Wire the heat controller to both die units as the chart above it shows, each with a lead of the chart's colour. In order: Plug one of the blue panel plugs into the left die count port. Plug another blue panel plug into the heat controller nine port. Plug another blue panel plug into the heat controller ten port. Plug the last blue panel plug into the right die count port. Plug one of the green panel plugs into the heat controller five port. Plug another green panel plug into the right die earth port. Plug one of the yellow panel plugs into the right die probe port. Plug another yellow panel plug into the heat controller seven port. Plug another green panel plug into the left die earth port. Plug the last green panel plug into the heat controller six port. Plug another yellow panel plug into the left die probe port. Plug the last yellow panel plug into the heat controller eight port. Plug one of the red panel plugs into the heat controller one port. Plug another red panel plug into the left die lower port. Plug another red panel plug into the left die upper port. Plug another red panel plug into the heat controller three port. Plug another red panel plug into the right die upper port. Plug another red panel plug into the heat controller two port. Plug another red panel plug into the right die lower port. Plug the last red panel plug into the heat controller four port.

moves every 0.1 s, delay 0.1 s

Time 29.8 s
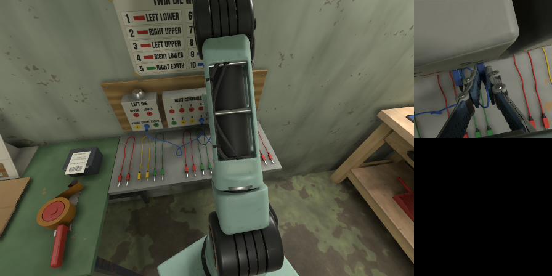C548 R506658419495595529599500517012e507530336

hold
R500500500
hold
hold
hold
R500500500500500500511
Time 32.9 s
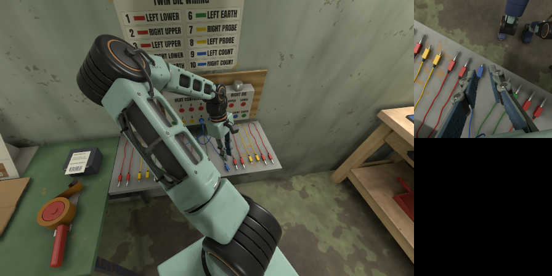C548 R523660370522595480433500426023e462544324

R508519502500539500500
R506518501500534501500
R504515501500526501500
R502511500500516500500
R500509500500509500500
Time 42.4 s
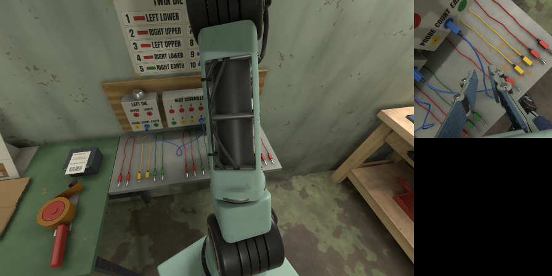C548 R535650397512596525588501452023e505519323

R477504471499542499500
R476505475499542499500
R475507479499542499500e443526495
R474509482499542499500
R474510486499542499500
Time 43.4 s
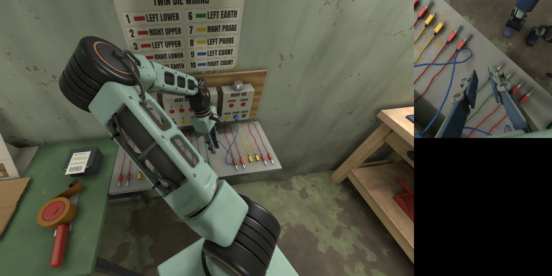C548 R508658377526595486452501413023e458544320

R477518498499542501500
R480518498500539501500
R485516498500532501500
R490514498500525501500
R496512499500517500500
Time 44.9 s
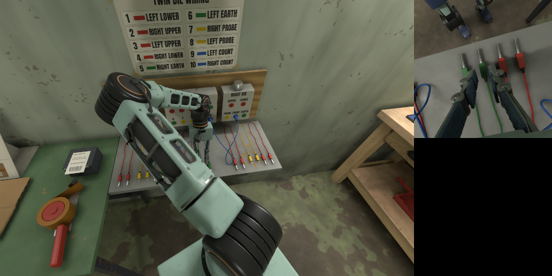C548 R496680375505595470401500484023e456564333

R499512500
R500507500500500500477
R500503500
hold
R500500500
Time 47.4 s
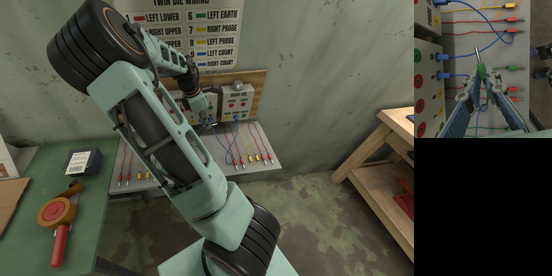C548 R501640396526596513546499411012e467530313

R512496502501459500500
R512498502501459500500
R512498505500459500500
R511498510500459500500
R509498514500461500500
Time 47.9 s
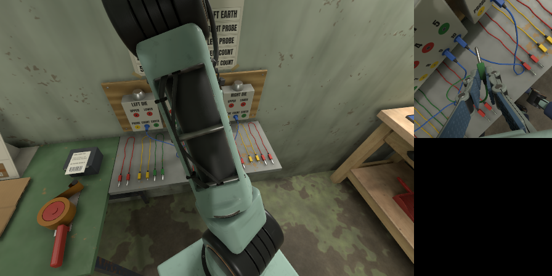C548 R507638398510596528595499469012e489517311

R505499517500467500500
R501499518501475501500
R499500516501484501500
R499500512500493500500
R498500507
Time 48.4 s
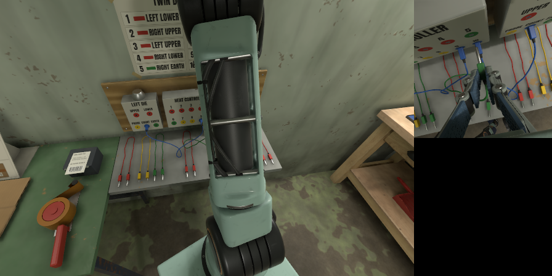C548 R509638407496596529599500516012e505516318

hold
hold
hold
R500500504500500501500
R499501508
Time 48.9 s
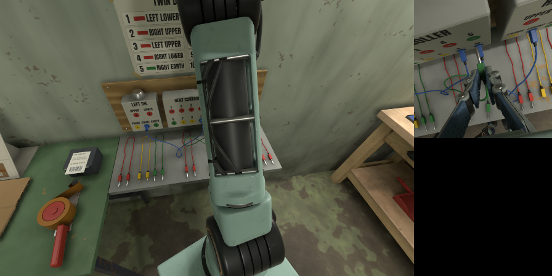C548 R508638408496596529599500516012e505517319

R498501509
R498500509
R498500509
R499500511
R498499511
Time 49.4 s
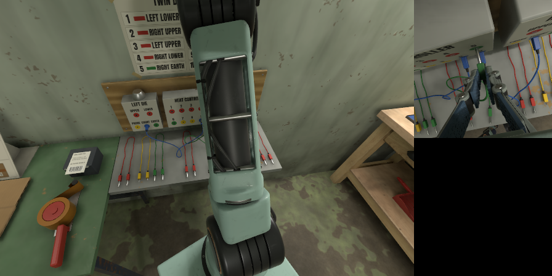C548 R507639413495596528599500516012e504519323

R498499511
R498499512
R498499514
R498499514
R497499517
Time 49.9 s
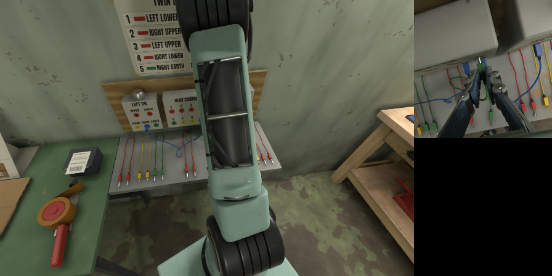C548 R507638418495596527599500517012e503522327

R497500517
R498499512
R500499502
R500499498
R501499497
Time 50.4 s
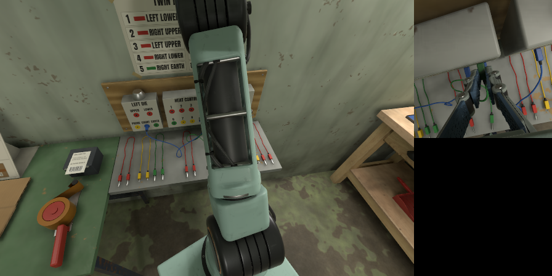C548 R506639419495596528599500516012e503523327

hold
hold
R500499499
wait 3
R500500500
hold
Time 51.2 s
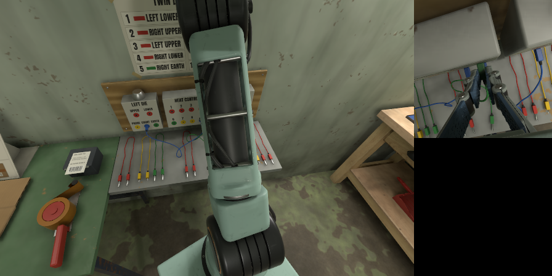C548 R506639419495596529599500516012e503523327

hold
hold
R500500500500500500511
hold
hold
hold
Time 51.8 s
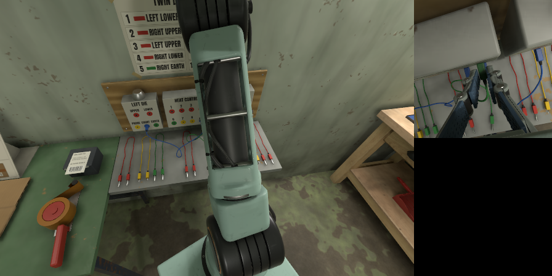C548 R506639419495596529599500516021e503523327

R500498499
R501492496
R502485489500501500500
R503482475500506500500
R504483463500513500500
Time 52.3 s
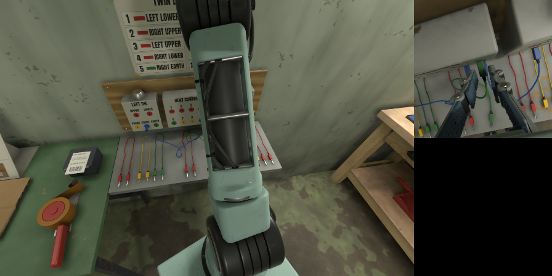C548 R507636417495596529599500516023e504520324

R505490455500523500500
R504498453499533500500
R502501456498538500500
R501502459498542500500
R500501465499542500500
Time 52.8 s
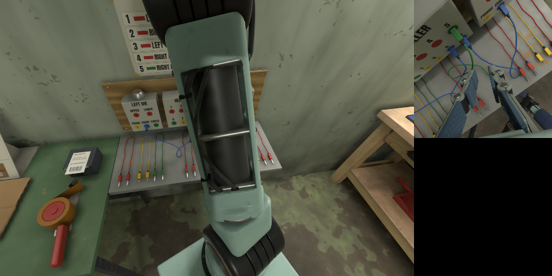C548 R509631394508596528595501468023e498511304

R499502468499542499500
R499505472499542499500e465510493
R498509475499544499500
R498513479498544500500
R498516483498544500500
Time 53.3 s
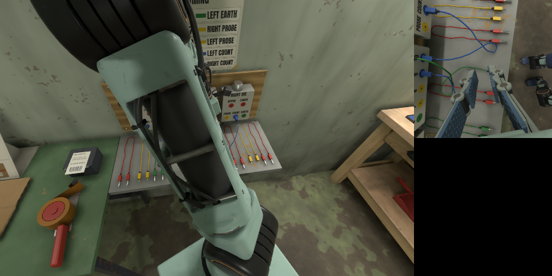C548 R509633378526596514544501410023e482514297

R498519489499543500500
R497523493499543500500
R496526497499543500500
R496527500500542500500
R497530501500542500500
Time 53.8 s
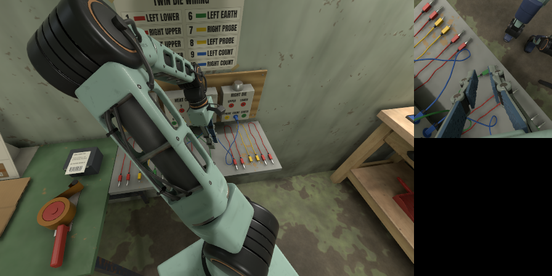C548 R507643372528595489463500407023e466529309

R498532501500542500500
R498534501500541501500
R498534500500538501500
R499532500500532501500
R500528500500523500500
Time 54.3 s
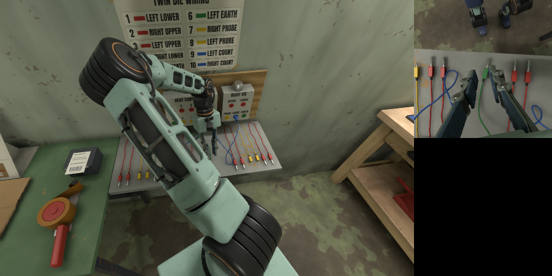C548 R506661372513595473408501460023e462547327

R500520500501513500500
R500514500501506500500
R500507500
hold
hold
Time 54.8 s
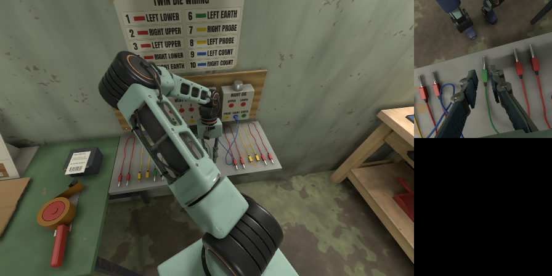C548 R506671372506595471401501483023e463554333

R501500500500501501500
R501501503500504501500
R501504506500508501500
R501511508500512501500
R502518509500514500500
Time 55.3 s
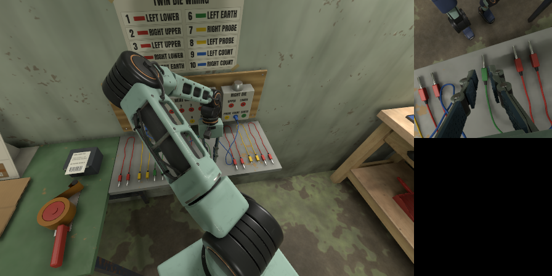C548 R506672374503596471401500489023e464555335

R501520507500510500500
R500520503
R500517500
R500514500
R500509500
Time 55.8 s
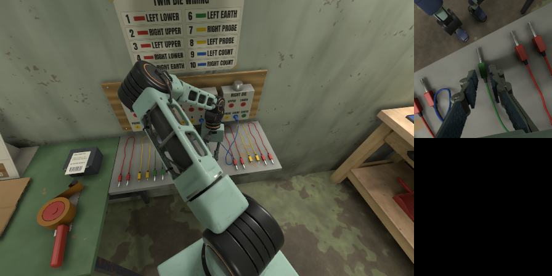C548 R507682376499595470400500503023e467562341

R500505500500500500477
hold
hold
hold
hold
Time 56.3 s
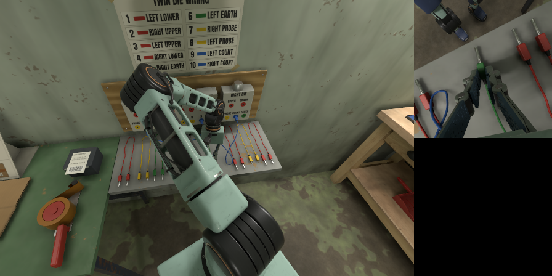C548 R507684376499595470400500503013e467564342

hold
R500499500
R500493500
R500485500500497500500e497492494
R499472500500490500500e494484488
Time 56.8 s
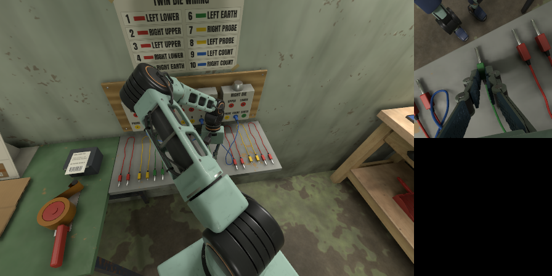C548 R507683376499595470400500503012e467563341

R500461500500482500500e493476482
R503454501500473500500
R506452501500467500500
R510453501500464499500
R513457501500463499500
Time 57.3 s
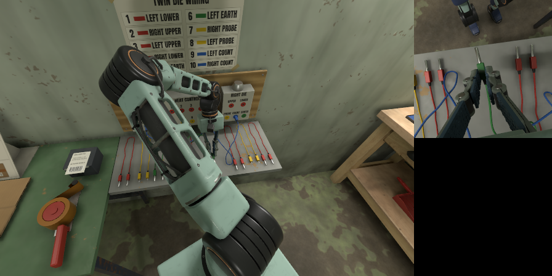C548 R508662377509596473407499464012e464549331

R515460503500461499500
R518462504499461499500
R519467505499462499500
R520470507500460500500
R520475509501460500500
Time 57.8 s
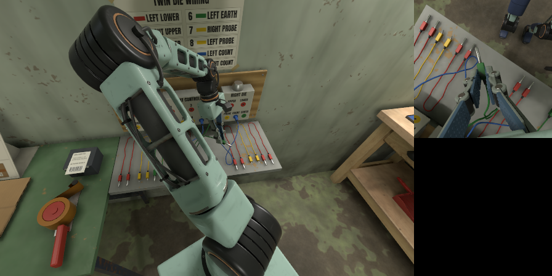C548 R516641378526596486454499411012e469532318

R521480510501460499500
R522485512500460499500
R523490514500459499500
R524494516501459500500
R524497517501459500500
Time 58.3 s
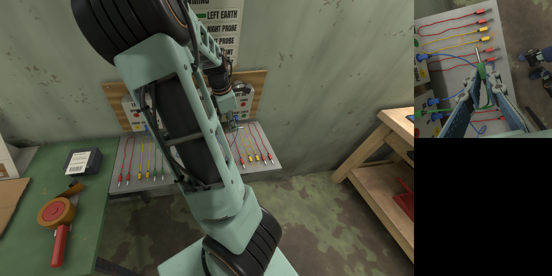C548 R528631384529595508529499404012e485518309

R524499518501460500500
R525499520501459500500
R526499521501459500500
R526500523501460500500
R525509525501461499500
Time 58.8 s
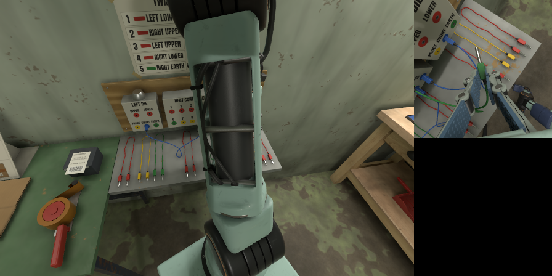C548 R541631395514596526588500452012e507512310

R523520527501463500500
R519534529501468500500
R514543528501476500500
R506544522501487500500
R499539516501495500500
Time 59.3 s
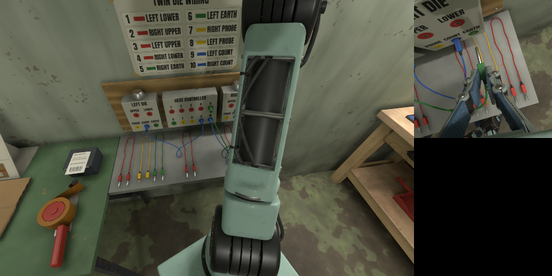C548 R552645409497596529599499512012e527522327

R497526511
R498516507
R498507504
hold
hold
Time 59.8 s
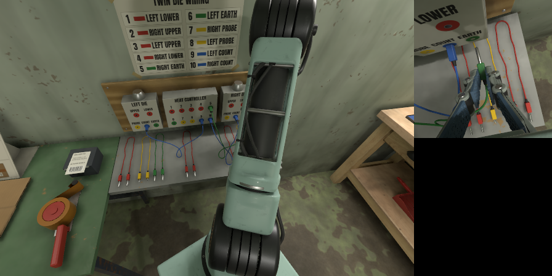C548 R552657415496595530599499517012e531530336

hold
hold
R499501504500500501500
R498501508
R498501509499500501500
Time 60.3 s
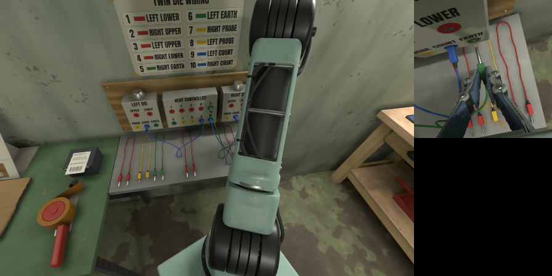C548 R552657417495595530599500517012e531530336

R498501509
R499501510
R499500510
R498500512
R498501512
